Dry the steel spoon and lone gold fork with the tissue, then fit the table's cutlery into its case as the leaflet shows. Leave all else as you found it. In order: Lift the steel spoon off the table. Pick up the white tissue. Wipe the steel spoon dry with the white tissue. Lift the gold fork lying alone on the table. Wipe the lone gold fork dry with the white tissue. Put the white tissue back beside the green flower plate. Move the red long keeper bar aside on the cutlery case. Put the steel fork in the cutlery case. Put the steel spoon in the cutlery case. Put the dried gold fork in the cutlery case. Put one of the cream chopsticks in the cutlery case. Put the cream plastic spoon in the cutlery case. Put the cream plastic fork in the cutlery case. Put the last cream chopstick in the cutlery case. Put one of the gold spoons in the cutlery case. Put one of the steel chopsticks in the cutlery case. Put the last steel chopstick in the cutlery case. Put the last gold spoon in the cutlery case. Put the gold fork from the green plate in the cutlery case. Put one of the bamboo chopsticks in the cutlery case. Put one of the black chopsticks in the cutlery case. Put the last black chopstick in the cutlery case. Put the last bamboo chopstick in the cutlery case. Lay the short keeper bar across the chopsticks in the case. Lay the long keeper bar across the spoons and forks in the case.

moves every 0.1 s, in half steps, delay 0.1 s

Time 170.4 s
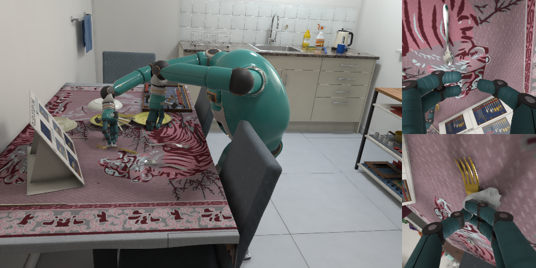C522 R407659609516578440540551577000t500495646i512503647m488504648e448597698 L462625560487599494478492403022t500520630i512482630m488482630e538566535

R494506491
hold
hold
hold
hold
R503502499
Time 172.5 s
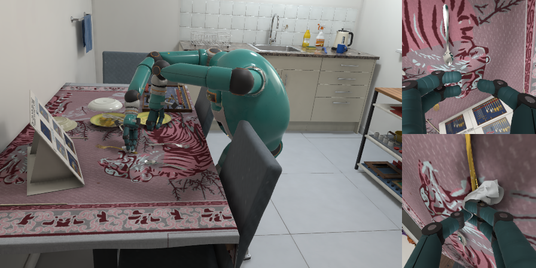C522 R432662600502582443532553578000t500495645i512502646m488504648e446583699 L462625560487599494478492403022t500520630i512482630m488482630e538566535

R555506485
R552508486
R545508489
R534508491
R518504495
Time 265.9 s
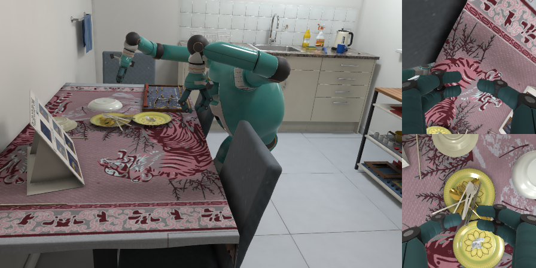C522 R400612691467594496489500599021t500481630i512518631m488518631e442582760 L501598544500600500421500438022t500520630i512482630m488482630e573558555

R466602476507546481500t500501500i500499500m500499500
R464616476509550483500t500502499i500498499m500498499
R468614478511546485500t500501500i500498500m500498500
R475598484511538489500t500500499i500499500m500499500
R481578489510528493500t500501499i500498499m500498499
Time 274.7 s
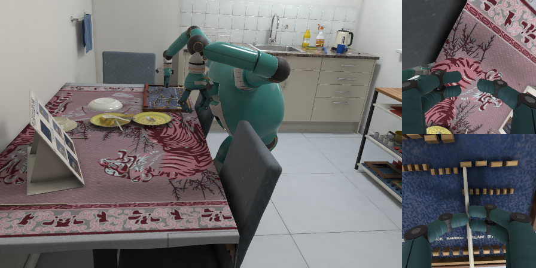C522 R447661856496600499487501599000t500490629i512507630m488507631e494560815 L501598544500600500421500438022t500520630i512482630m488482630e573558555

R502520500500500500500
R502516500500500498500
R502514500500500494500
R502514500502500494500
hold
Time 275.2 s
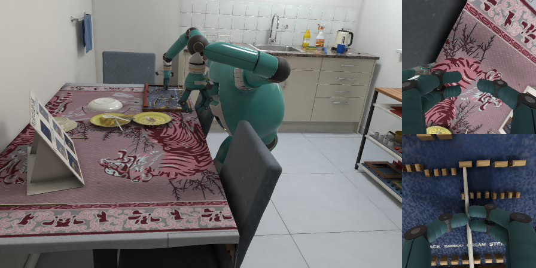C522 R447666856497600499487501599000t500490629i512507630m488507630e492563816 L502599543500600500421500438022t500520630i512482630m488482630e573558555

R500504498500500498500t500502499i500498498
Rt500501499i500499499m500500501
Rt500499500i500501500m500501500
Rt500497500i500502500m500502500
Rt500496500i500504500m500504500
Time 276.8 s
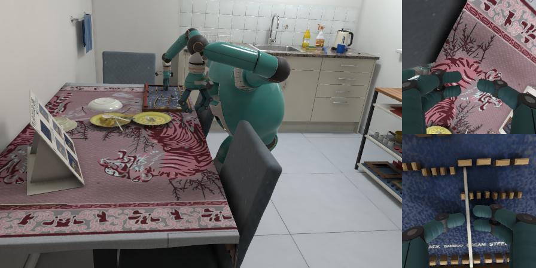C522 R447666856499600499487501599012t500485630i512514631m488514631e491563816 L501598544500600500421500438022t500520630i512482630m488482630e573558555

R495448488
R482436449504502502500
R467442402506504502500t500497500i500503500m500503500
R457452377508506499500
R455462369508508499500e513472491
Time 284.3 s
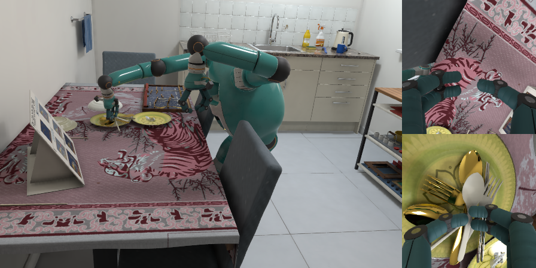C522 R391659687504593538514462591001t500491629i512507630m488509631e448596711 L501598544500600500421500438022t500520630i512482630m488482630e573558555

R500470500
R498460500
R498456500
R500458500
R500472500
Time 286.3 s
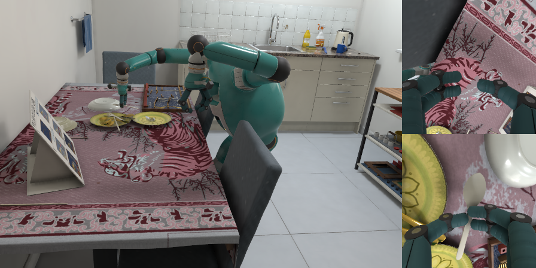C522 R397658727491597520490479597000t500490630i512506629m488509631e447591776 L501598544500600500421500438022t500520630i512482630m488482630e573558555

R504534522498496500500
R501518512498498500500
R500508506
hold
hold
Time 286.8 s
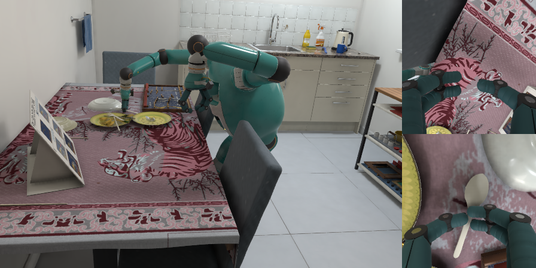C522 R398664732490598518487481597000t500490630i512506629m488509631e449593779 L501598544500600500421500438022t500520630i512482630m488482630e573558555

R500500498
R500504498
R500508500
R500510500
R500508500
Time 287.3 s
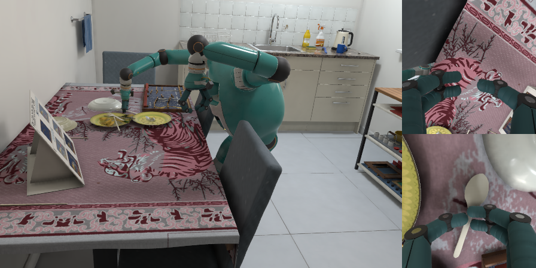C522 R398665732490598518487481597000t500490630i512506629m488509631e449593779 L501598544500600500421500438022t500520630i512482630m488482630e573558555

R500508500
R500510500
R500510500
R500510500
R500500500
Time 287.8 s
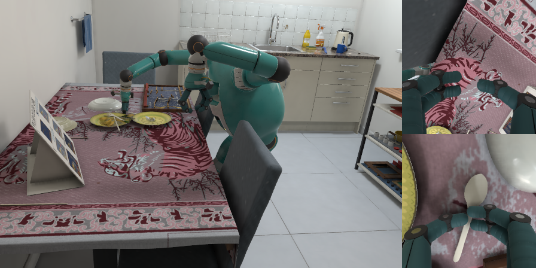C522 R398667732490598518487481597000t500490630i512506629m488509631e449594778 L501598544500600500421500438022t500520630i512482630m488482630e573558555

hold
hold
hold
hold
hold
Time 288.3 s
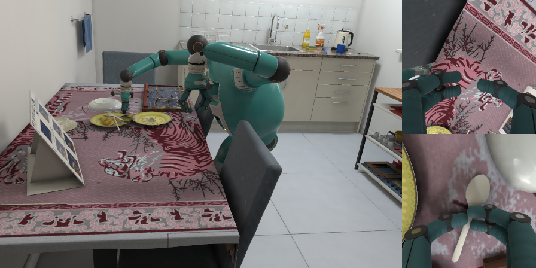C522 R398667732490598518487481597000t500490630i512506629m488508630e449594778 L501598544500600500421500438022t500520630i512482630m488482630e573558555

Rt500501499m500498499
Rt500500499m500499500
Rt500498500i500502500m500502500
Rt500497500i500503500m500503500
Rt500496500i500505500m500505500
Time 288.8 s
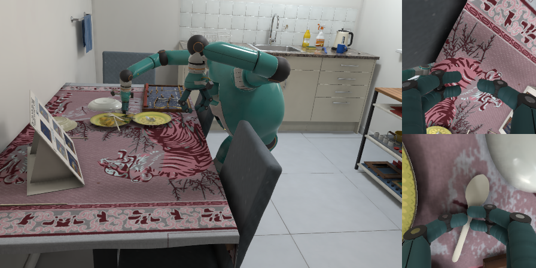C522 R398667732490598518487481597003t500489630i512507629m488509630e449594778 L501598544500600500421500438022t500520630i512482630m488482630e573558555

Rt500492500i500510501m500509500
Ri500509501
Ri500507501
Ri500504501
hold
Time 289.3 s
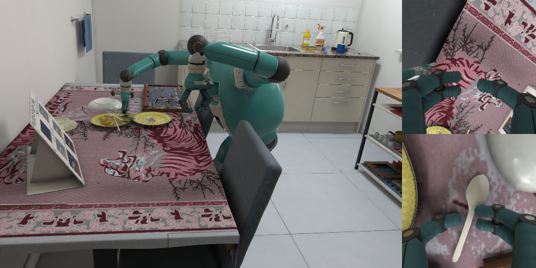C522 R398667732490598518487481597020t500481630i512517630m488518630e449594778 L501598544500600500421500438022t500520630i512482630m488482630e573558555

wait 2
R500498500
R500492500
R500484498
R500476498
R500470500
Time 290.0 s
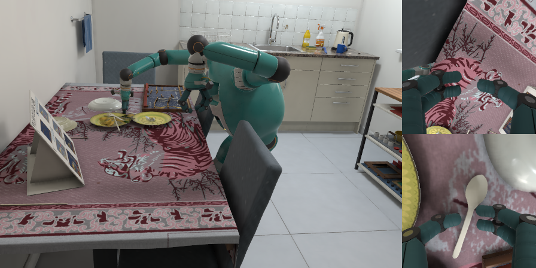C522 R398665731490598518487481597021t500481630i512518631m488518630e449594778 L501598544500600500421500438022t500520630i512482630m488482630e573558555

R500466502
R500472500
R500486500
hold
hold
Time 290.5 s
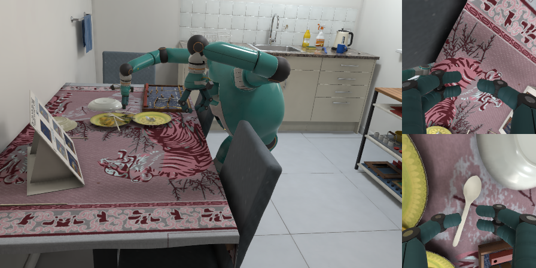C522 R398659732490598518487481597021t500481630i512518631m488518630e449590779 L501598544500600500421500438022t500520630i512482630m488482630e573558555

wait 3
R498500500
hold
R500500500
hold
hold
R506504500496508500500t500501500m500499500
R514506499490518501500
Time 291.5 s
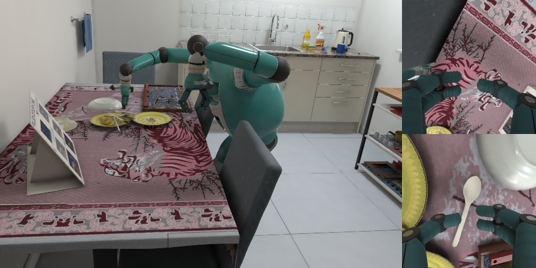C522 R398659732490598518488481597021t500481630i512518631m488518630e449590779 L501598544500600500421500438022t500520630i512482630m488482630e573558555

R524510498484530501500
R532514496478538502500
R530516496478538502500
R522514496482530501500
R514516497490518501500
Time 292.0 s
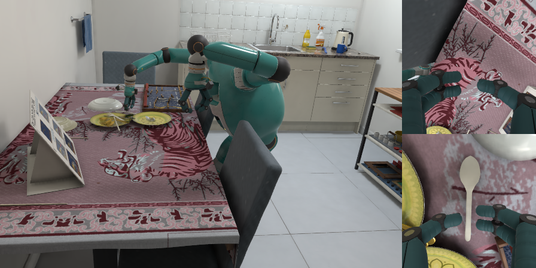C522 R405662730492600503519498598019t500481630i512518631m488517630e454592787 L501598544500600500421500438022t500520630i512482630m488482630e573558555

R506516500
R502510500
R500504500
hold
hold
hold
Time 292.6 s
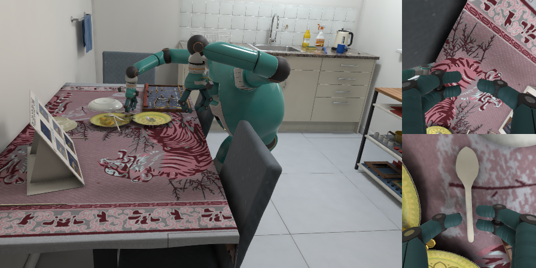C522 R406665730492600502522500598019t500481630i512518631m488517630e454593788 L501598544500600500421500438022t500520630i512482630m488482630e573558555

R500504500
R498508500
R498512502
R500510500
R502510500
R500510500
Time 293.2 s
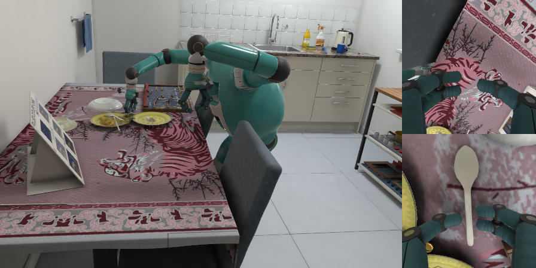C522 R406667730492600502522500598019t500481630i512518631m488517630e454594787 L501598544500600500421500438022t500520630i512482630m488482630e573558555

R500510500
R500508500
R500508500
R500508500
R500500500
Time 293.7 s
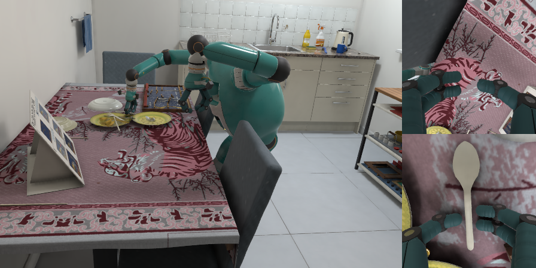C522 R406669730492600502522500598019t500482629i512518631m488517630e454595787 L501598544500600500421500438022t500520630i512482630m488482630e573558555

Rm500501501
Rm500501502
hold
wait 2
Rt500504500i500496500m500497501
Rt500505500i500495500m500495500
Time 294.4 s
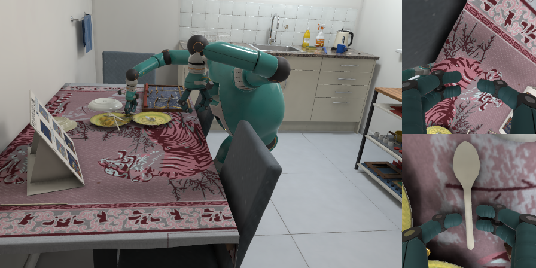C522 R406669730492600502522500598019t500482630i512518631m488517630e454595787 L501598544500600500421500438022t500520630i512482630m488482630e573558555

Ri500495500
Rt500504500i500495500m500495500
Rt500503500i500495500m500495500
Rt500503500i500495500
Rt500499499i500499499m500500501
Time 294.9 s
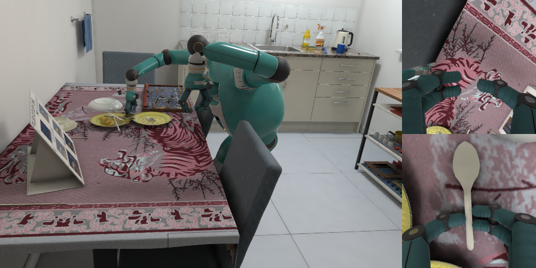C522 R406669730492600502522500598008t500487630i512511631m488511630e454595787 L501598544500600500421500438022t500520630i512482630m488482630e573558555

Rt500501498i500499499m500499499
Rt500503497i500498498
R500498500t500503498i500498499
R500494500t500503499m500498499
R498486500
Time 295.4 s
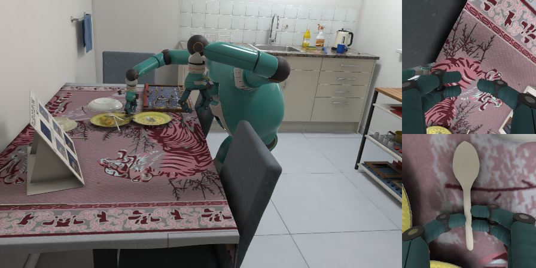C522 R406669730492600502522500598006t500487629i512510630m488510630e454595787 L501598544500600500421500438022t500520630i512482630m488482630e573558555

R498480500i500498499
R500470498m500498499
R500462500t500502499m500498500
R500456500
R500458500t500503499i500498500
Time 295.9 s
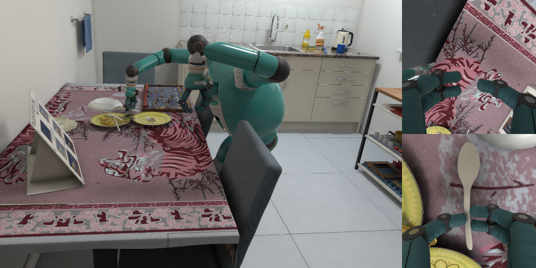C522 R406661730492600502522500598004t500488629i512509630m488509629e454591788 L501598544500600500421500438022t500520630i512482630m488482630e573558555

R500474500
hold
Rt500503498m500498500
hold
R502498502t500504498i500498500
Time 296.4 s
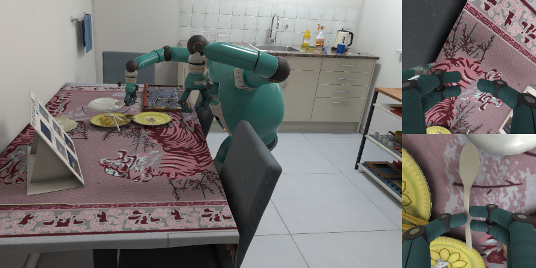C522 R406656730492600502522500598003t500488630i512508630m488508630e454589789 L501598544500600500421500438022t500520630i512482630m488482630e573558555

R509486515500498500500
R520474535500496500500
R540458561500494500500
R556446584500490500500
R565448600500488500500
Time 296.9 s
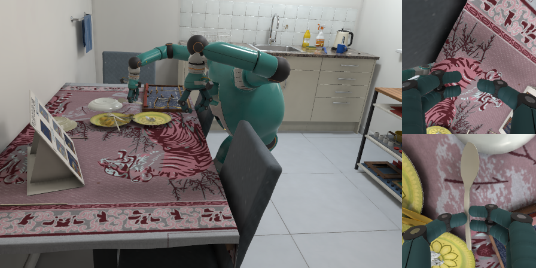C522 R411651737492600502519500598002t500489630i512508630m488508630e460584796 L501599544500600500421500438022t500520630i512482630m488482630e573558555

R569460605500488498500
R570476607502488498500
R570488607502488498500
R572496609502486498500
R574498611502486498500e605416511
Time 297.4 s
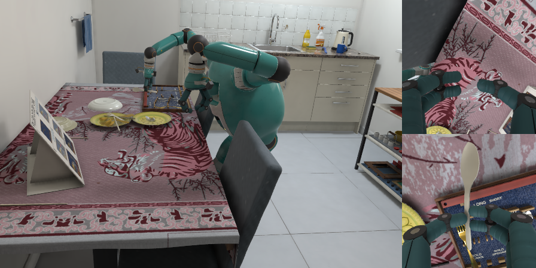C522 R431642768492600502507499600002t500489630i512508630m488508630e491556813 L501598544500600500421500438022t500520630i512482630m488482630e573558555

R574498613502488498500e600428501
R572500611500488498500e594438494
R574510611502486498500e579452489
R572522609502486498500e563468490
R569538604502488498500e546484495
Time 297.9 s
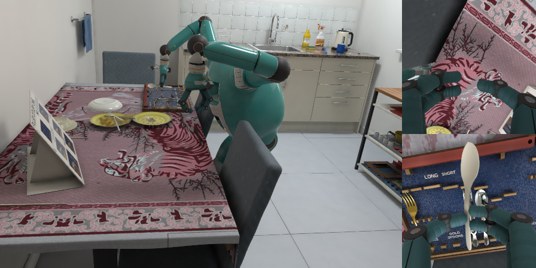C522 R451644798492600501495499600002t500489630i512508630m488508630e515541812 L501599544500600500421500438022t500520630i512482630m488482630e573558555

R565548596502490498500
R553550579502490500500
R540544563502492500500
R527532542502494500500
R516520525
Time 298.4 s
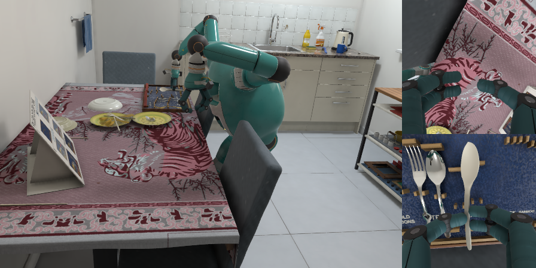C522 R465656819493600501487498599002t500489630i512508630m488508630e518542812 L501598544500600500421500438022t500520630i512482630m488482630e573558555

R509510511
hold
hold
hold
R500508500492498501500
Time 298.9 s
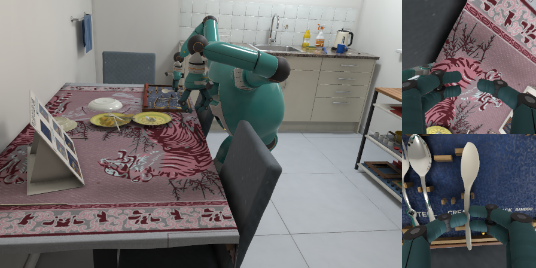C522 R467658821492600501486498599002t500489630i512508630m488508630e518543813 L501598544500600500421500438022t500520630i512482630m488482630e573558555

R500516502482498501500
R500520504478498502500
R504522506480498501500t500504496i500499500m500499500
R504524504
R504522502496500500500
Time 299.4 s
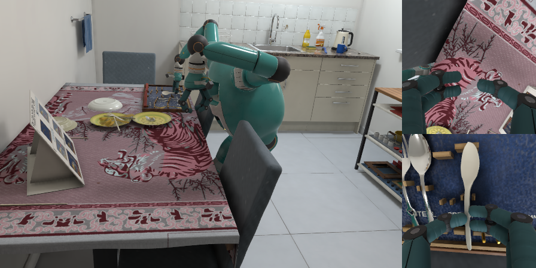C522 R467663821491599486484513598002t500489630i512508630m488508630e519549816 L501598544500600500421500438022t500520630i512482630m488482630e573558555

R502516500
R502512500
R502508500
Rt500503498
Rt500501499i500499500m500499500
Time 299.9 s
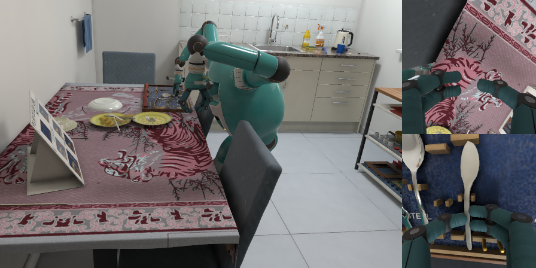C522 R467666821491598485485513598002t500489630i512508630m488508630e517551817 L501598544500600500421500438022t500520630i512482630m488482630e573558555

Rt500499500i500501500m500501500
Rt500498500i500502500m500502500
Rt500497500i500504500m500504500
Rt500495500i500505500m500505500
Rt500494499i500508500m500508500
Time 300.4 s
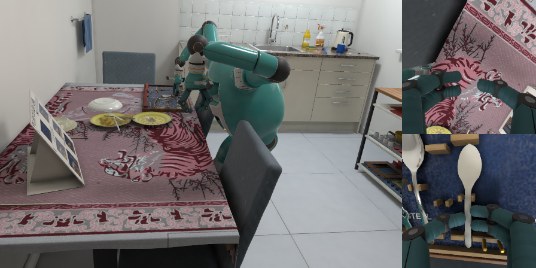C522 R467666821491598485485513598009t500485630i512511630m488511630e517551817 L501598544500600500421500438022t500520630i512482630m488482630e573558555

hold
hold
Rm500502501
hold
R500496500
R500492500
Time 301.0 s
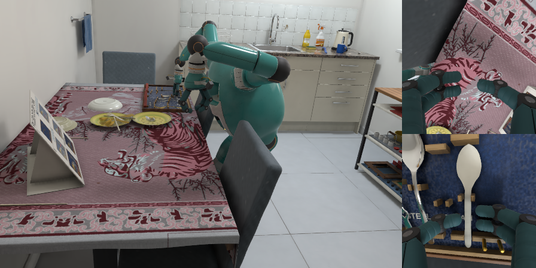C522 R467666821491598485485513598020t500481629i512517630m488517631e518550817 L501598544500600500421500438022t500520630i512482630m488482630e573558555

Rt500501501
hold
hold
R498476500
R495452492500502500500e532482492
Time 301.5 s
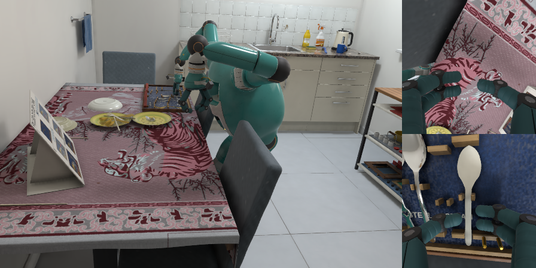C522 R467665821491598485485513598019t500481630i512517630m488517631e518550817 L501598544500600500421500438022t500520630i512482630m488482630e573558555

R479442457502508500500e521472487
R458444419504512500500t500501499
R445452394504516500500t500503498i500498499m500498499
R442460386504518500500t500500499i500500501m500499500
R440472380504518500500t500502499i500499499m500498499
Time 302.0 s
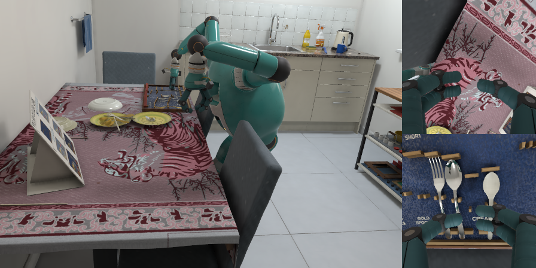C522 R458650804490599489494510599017t500483629i512517630m488517630e517541812 L501599544500600500421500438022t500520630i512482630m488482630e573558555

R440480378502520502500t500500501i500500501m500499500
R437490376502520502500t500500501i500499500e430534509
R437494376504520502500
R437498376504522502500
R440500378502522502500
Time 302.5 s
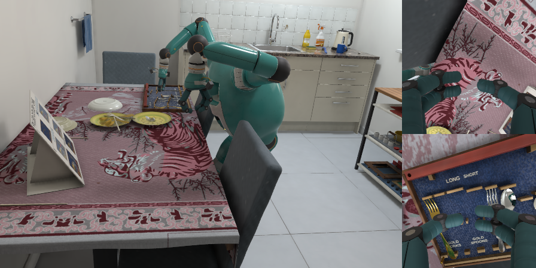C522 R442646772489599497511505599016t500483629i512516631m488516630e496552813 L501598544500600500421500438022t500520630i512482630m488482630e573558555

R440502380502522502500m500501500
R438502378504522502500
R440502378504520502500e377608436
R441502378504520502500e386590416
R441502378504520504500
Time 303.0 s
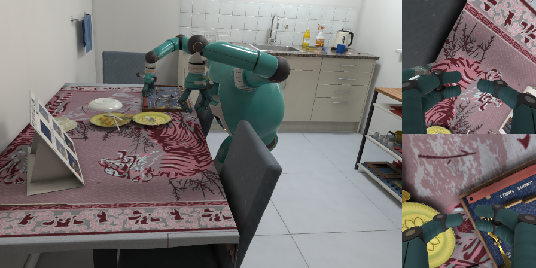C522 R426646740488599503529501596016t500483630i512516631m488516630e465580801 L501599544500600500421500438022t500520630i512482630m488482630e572558555

R441504378504520504500
R441512378506518502500
R442516380506518502500
R444522382504518504500
R446526387504516506500
